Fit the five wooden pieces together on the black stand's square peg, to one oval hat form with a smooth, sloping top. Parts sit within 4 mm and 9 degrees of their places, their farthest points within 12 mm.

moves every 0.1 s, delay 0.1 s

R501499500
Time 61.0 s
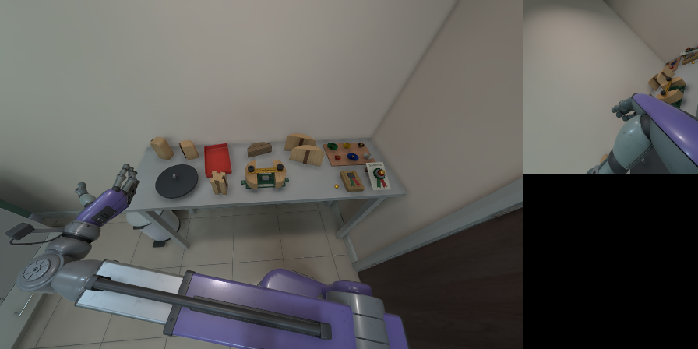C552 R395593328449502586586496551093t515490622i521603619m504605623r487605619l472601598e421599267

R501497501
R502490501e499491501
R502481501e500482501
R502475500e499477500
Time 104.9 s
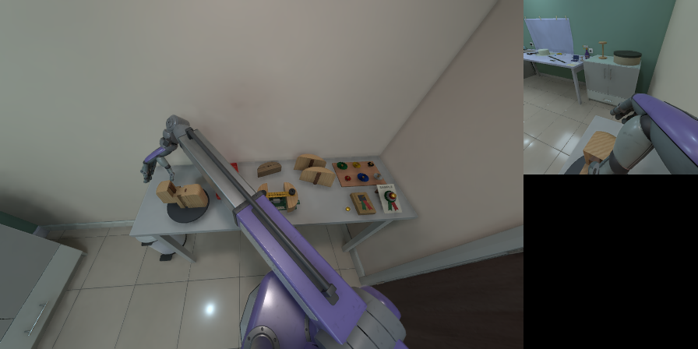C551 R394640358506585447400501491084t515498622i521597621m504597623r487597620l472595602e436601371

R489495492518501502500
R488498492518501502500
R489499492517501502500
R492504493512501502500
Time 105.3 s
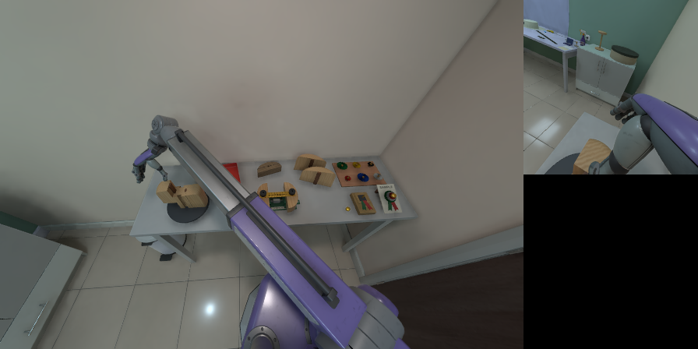C551 R389640356503595470400501493084t515498622i521597621m504597623r487597620l472596601e433596358

R495508496508501501500
R500514498
R504517499
R505518500
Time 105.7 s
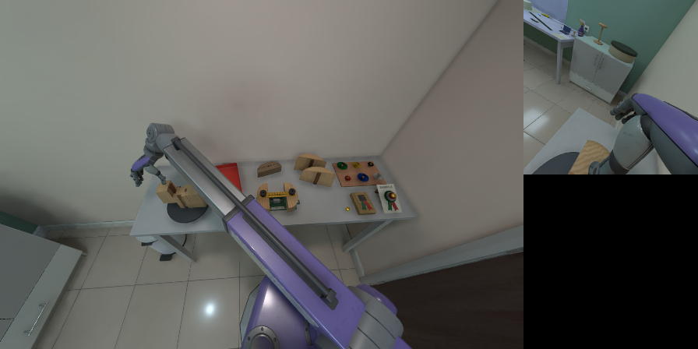C551 R388645355502597477400501494084t515498622i521597621m504597623r487597620l472596601e433600354

R504517500
R502520500
R501523500
R501522500
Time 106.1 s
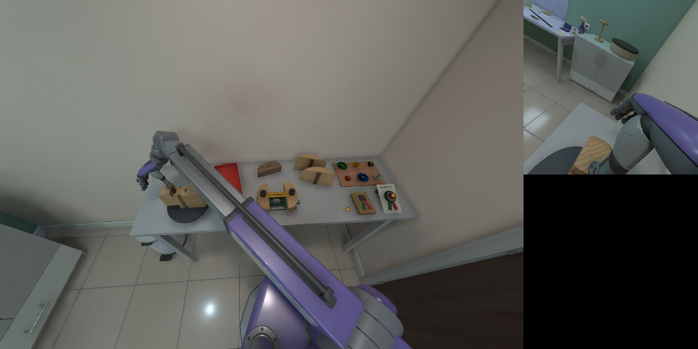C551 R389654356502597477400501494084t516498622i521597621m504597623r487597620l472596601e433607355

R501521500
R501518499t499500500
R501513499
R501509499t498501500
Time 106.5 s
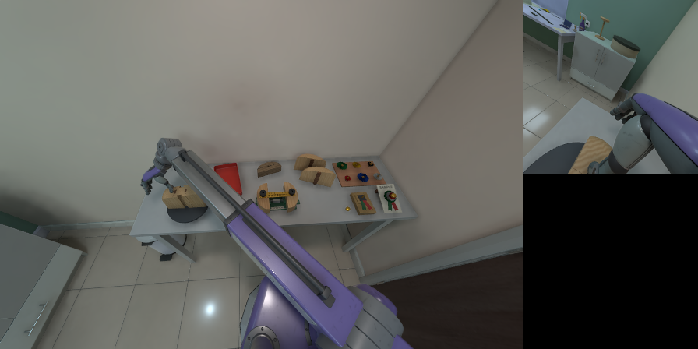C551 R389659356503597477400502494084t516498622i521597621m504597623r487597620l472596601e433612355

hold
hold
R501508499500500503500t497501500
R502507499t498502500i500498500m500499499r500499500l500505498
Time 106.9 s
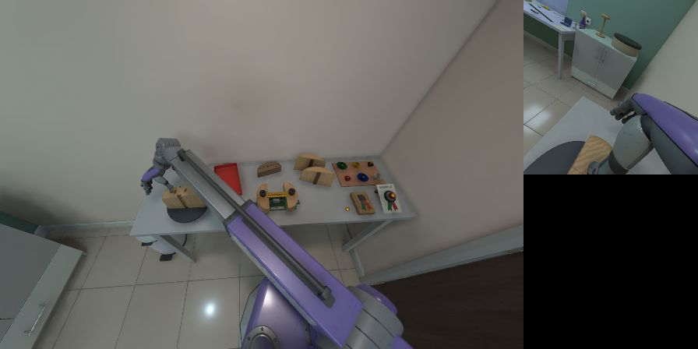C551 R388660356505597478400504494085t517497622i521597621m504597623r487597620l472596601e432612355

R502502499t498505501m500499500l500502499
R502496499t499516501i500493501m500497500l500499501
R502486500t498503500i501500500m500499500l500496502
R506477502
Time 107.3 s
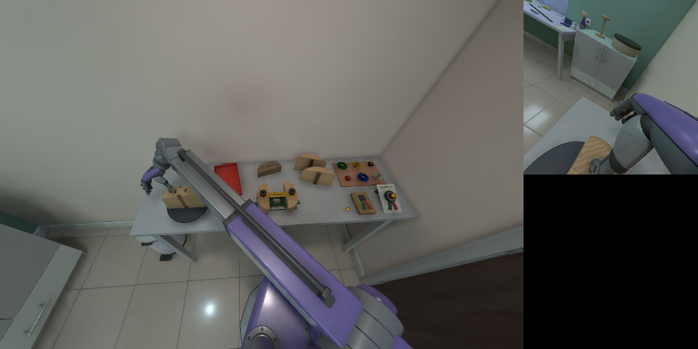C551 R389658356503597478400502494072t515507623i521592622m504595623r487596620l472596601e433610354

R520475508499502502500i500503500
R535478516498504501500
R545484522497507500500t500498500
R548491524497510500500
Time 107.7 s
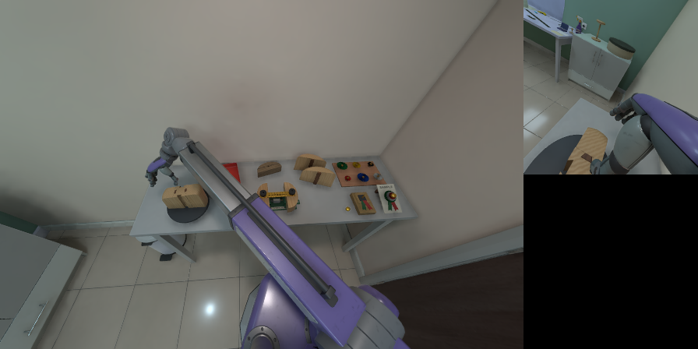C551 R402649362500597475400500500079t515501622i521595622m504595623r487596620l472595602e446603359

R550496525496513500500
R551497525495516501500
R552498525494518501500
R552499524494518501500
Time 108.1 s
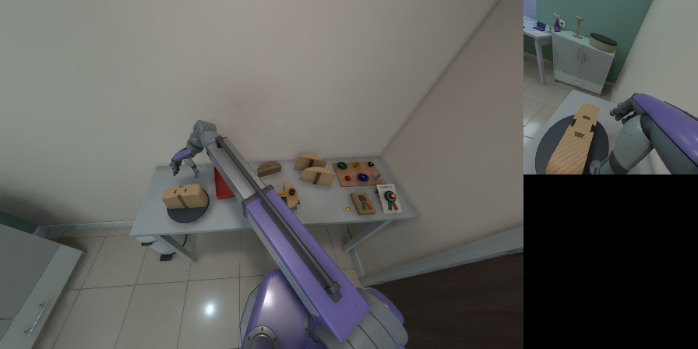C551 R423648372492595469403500523080t515500622i521595622m504595623r487596620l472595602e469603363

R551500523494518501500
R552500521495518501500
R553500519495518502500
R553500519495518503500
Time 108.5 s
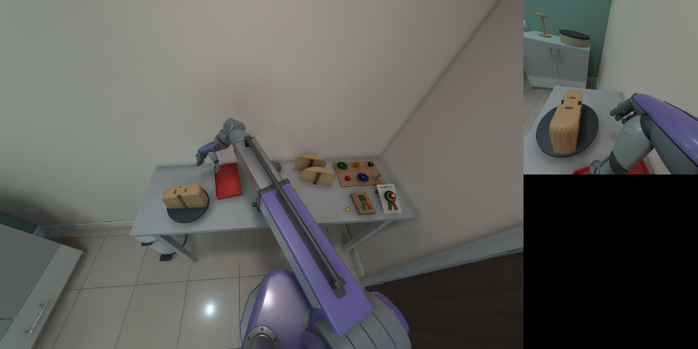C551 R445648381480591465413500549080t515500622i521595622m504595623r487596620l472595602e491605365

R553500517495517503500
R554500516496517503500
R554499514496518503500
R555499512496518503500
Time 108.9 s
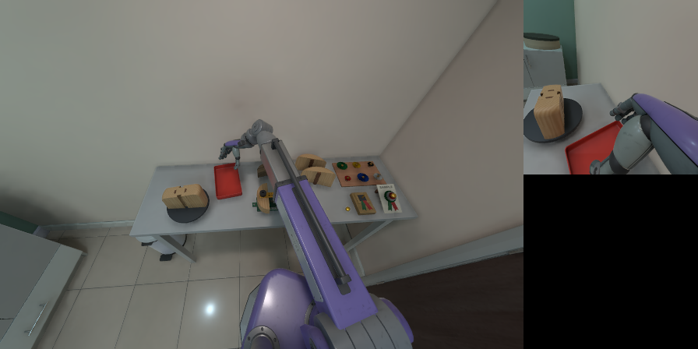C551 R467648388466587465428500570080t515500622i521595622m504595623r487596620l472595602e513608364

R556499510496518504500
R556500509497518504500
R556500508497518504500
R555500506497518504500
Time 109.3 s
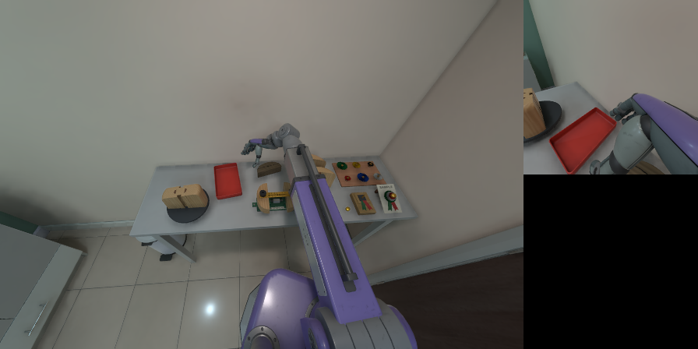C551 R491648393452583472450500586080t515500622i521595622m504595623r487596620l472595602e534610359

R557500504498518505500
R556500502498518505500
R556500500498518505500
R555500499499517505500
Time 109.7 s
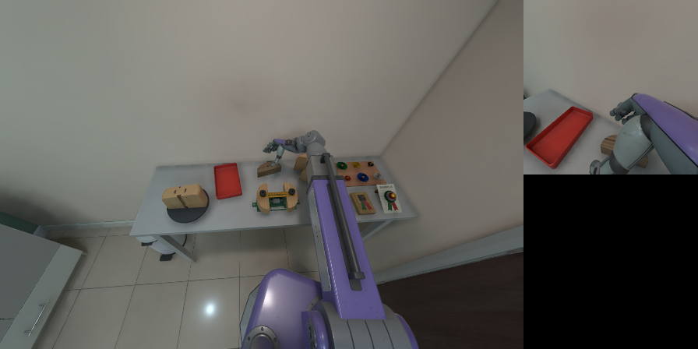C551 R514648394439578484475500597080t515500622i521595622m504595623r487596620l472595602e553612351

R556500497499517505500
R555500496499518505500
R556500496500518505500
R556500496500518505500
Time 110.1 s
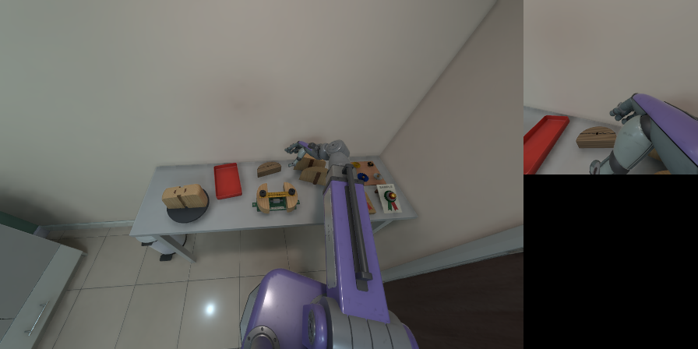C551 R538648394431572501502500600080t515500622i521595622m504595623r487596620l472595602e569615341

R556500496501517505500
R555500496501516504500
R556500496501513504500
R555502497501510503500
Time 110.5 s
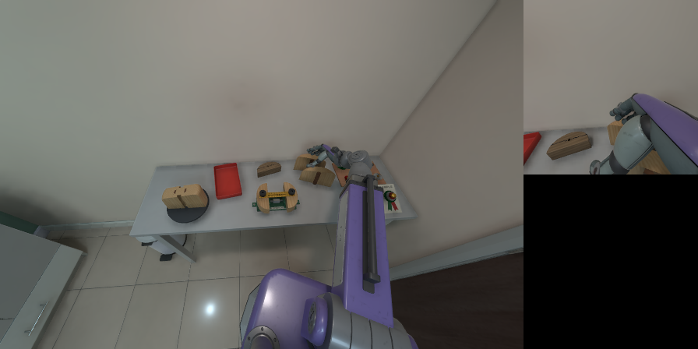C551 R562648392428566518525500597080t515500622i521595622m504595623r487596620l472595602e584617332

R547511498500506501500
R537520498500503500500
R523522499
R509519499
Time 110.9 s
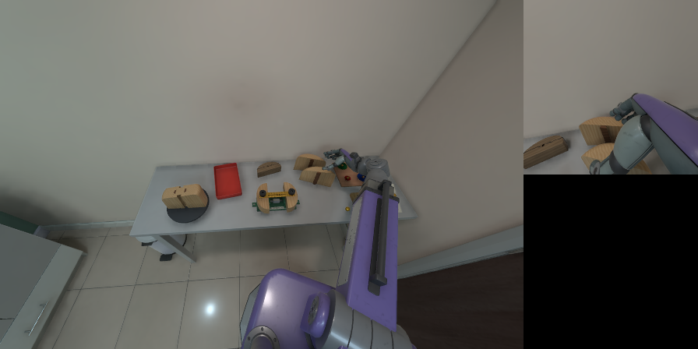C551 R578655392428565523530500595080t515500622i521595622m504595623r487596620l472595602e596623331

R502511500
R500504500
hold
R500500499
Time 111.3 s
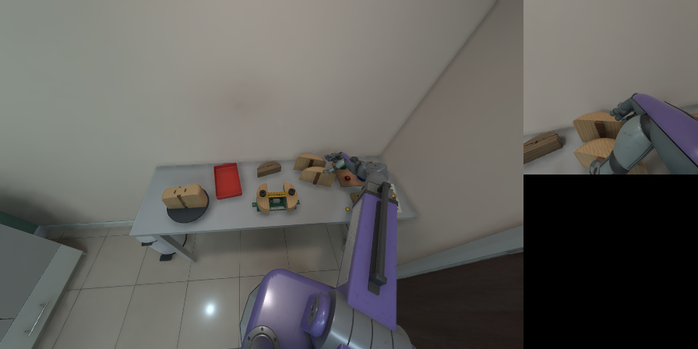C551 R578658392428565523530500595080t515500622i521595622m504595623r487596620l472595602e596626331

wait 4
R500499499
hold
hold
R497508500
R495517500
R494523501500501500500
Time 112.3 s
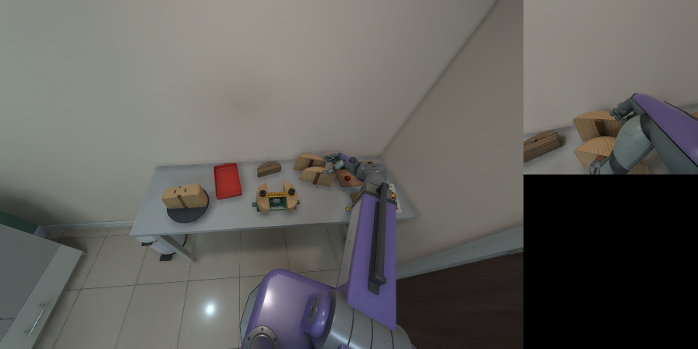C551 R577662392428565523530500595080t515500622i521595622m504595623r487596620l472595602e595629331

R495524501
R495524501
R495523501
R496519500
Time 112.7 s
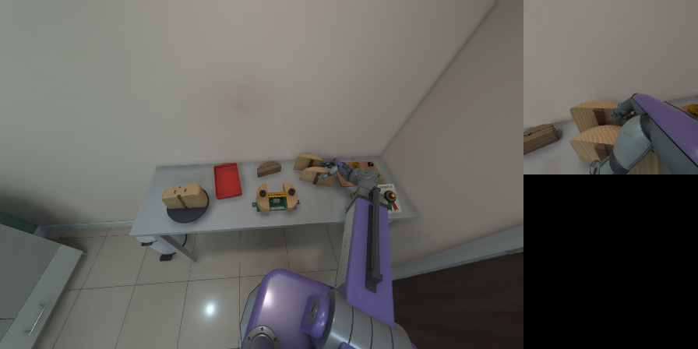C551 R575672393428565524531500595080t515500622i521595622m504595623r487596620l472595602e593637332

R497514500
R499507500
hold
hold
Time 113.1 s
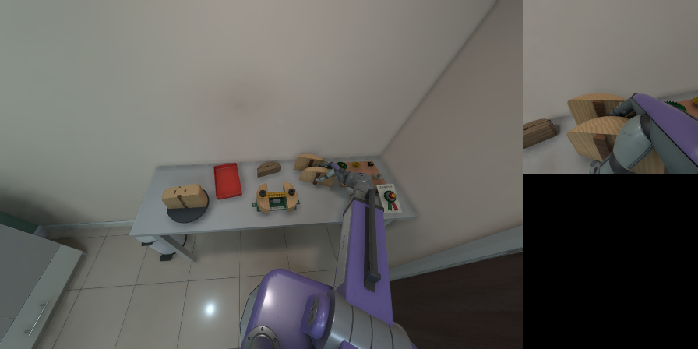C551 R574676393428565524531500595080t515500622i521595622m504595623r487596620l472595602e593641332

R500499499
Rt500502500i500498500m500498500r500499500l500502499
Rt500505500i500495501m500494500r500496500l500499500
Rt500508500i500492501m500491500r500492500l500496502
Rt500510500i500490501m500489500r500490500
Rt500510500i500489500m500489500r500489500l500496502
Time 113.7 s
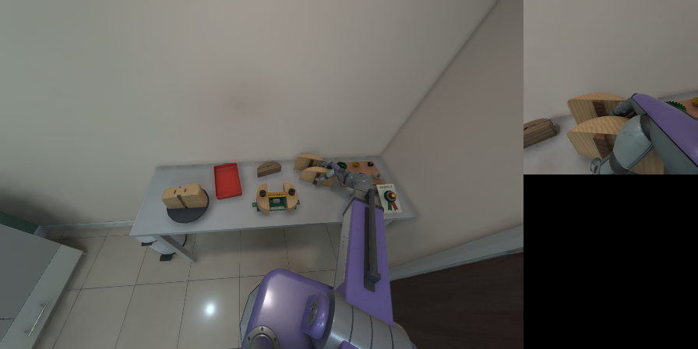C551 R574676393428565524531500595068t515506622i521589623m504588623r487590620l472593603e592641332

Rt500508500i500489500m500489500r500489500l500495502
Rt500505500i500494500m500495500r500489500l500493502
Rt500501500i500494500m500502500r500496500l500491503
Rt501505499m500498499r500498499l501490502
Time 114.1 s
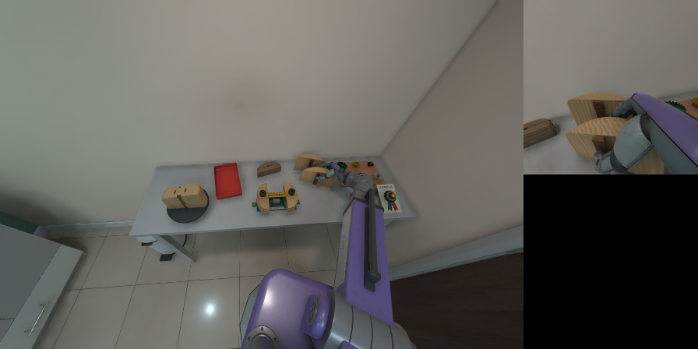C551 R574676393428565524531500595051t515513622i521578623m504579623r487578620l472586605e592641332

Rt501517497i500490499m500494499r500497499l501491502
R500498499t502528493i500485498m500491498r500496499
R500489499t502526494
R500478499t502529492i500480497m500488498l500497500
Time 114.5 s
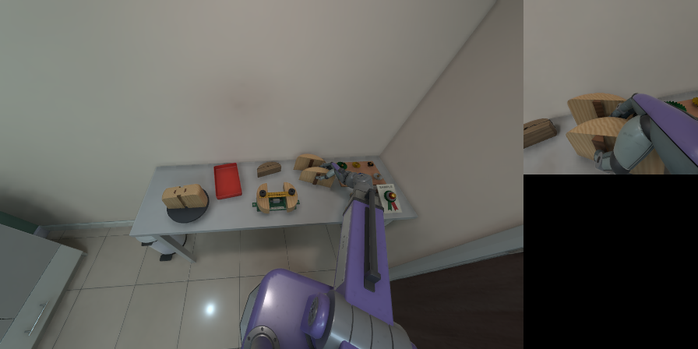C551 R574676393428566524531500595048t515515622i521577623m504579622r487578619l473576607e592639332

R499465500r501496500l500495500
R497456500
R492450500500499500500
R486449501500498500500
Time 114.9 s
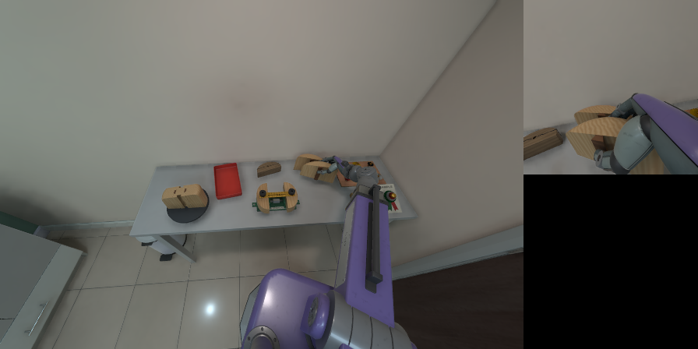C551 R573660393428566523531500595048t516514622i521577623m504578623r488577620l473572607e591625332

R479452502500497500500
R471457503501497501500
R463463503501497501500
R457470504501496501500
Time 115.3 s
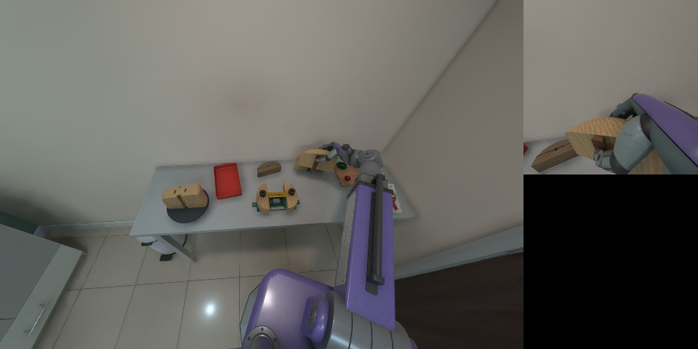C551 R562641395428566520527500596048t516514622i521577623m504578623r488577620l473572607e582610334

R453480505500496501500t500529492i499481497r500496499
R450487505500497501500
R449493504500497501500
R449497504501497501500
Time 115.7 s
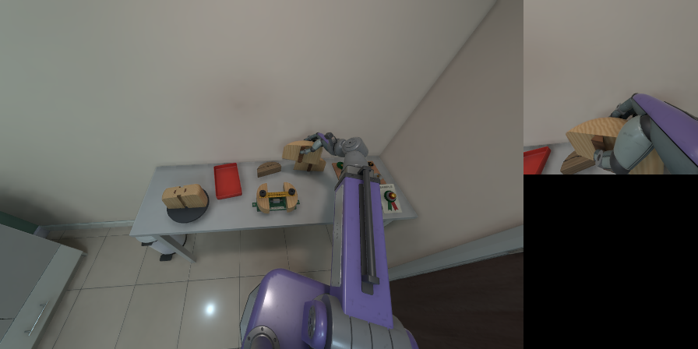C551 R541633397427566517522500597048t516514622i521576623m504578623r487577619l473572607e567606337

R449499504501497500500
R448499503500496500500
R448499501500496501500
R448499499500497501500
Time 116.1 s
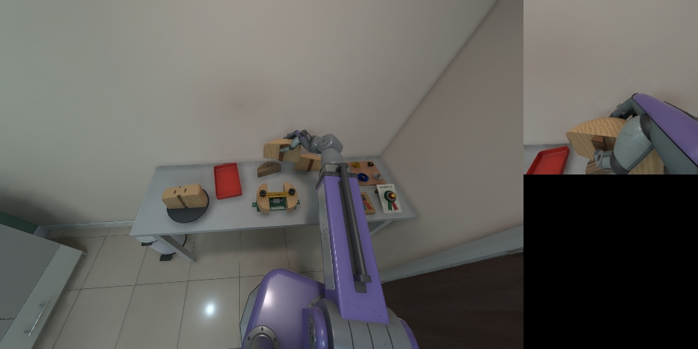C551 R519633399426566513517500598048t516514622i521576623m504578623r487577619l473572607e550606340

R448499498500497500500
R449498497500497500500
R450498495501497501500t499529492r500497500
R449498493501496501500
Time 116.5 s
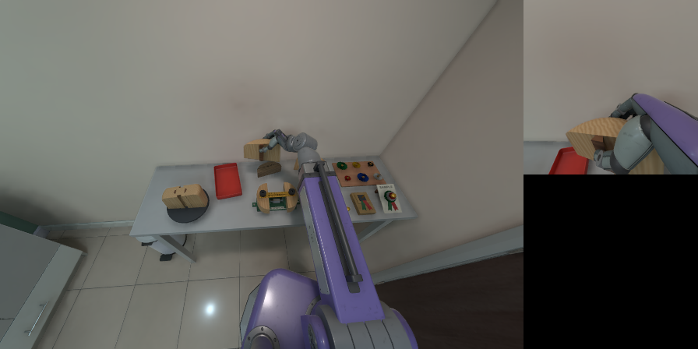C551 R496633399426566510513500599048t516514622i521576623m504578623r487577619l473572607e533606341

R448499492500496500500
R449499491500497500500
R449499488500497501500
R450498485500497501500
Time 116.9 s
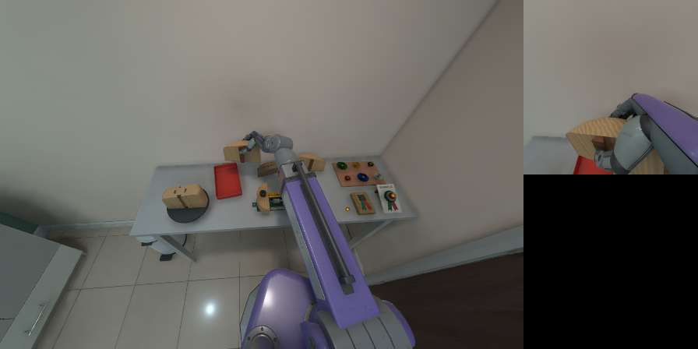C551 R473633395425566506508500600048t515514622i521576623m504578623r487577619l472572607e516606340

R451498483500496500500
R453498481500496500500
R453498479500497500500
R453498477500497501500
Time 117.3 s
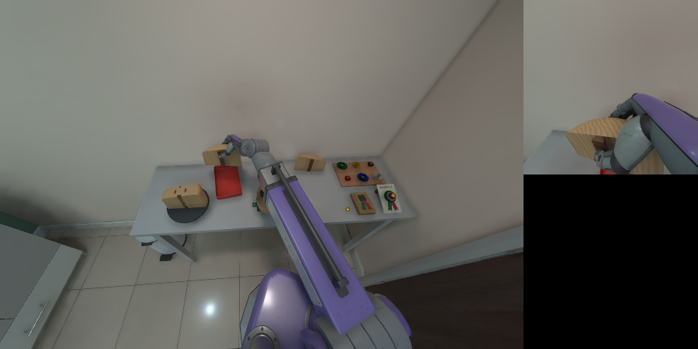C551 R452633388425566502503500600048t514514622i521576623m504578623r487577619l472572607e500605336

R454498476500497501500
R455499476500496500500
R453499476
R455499476500498501500
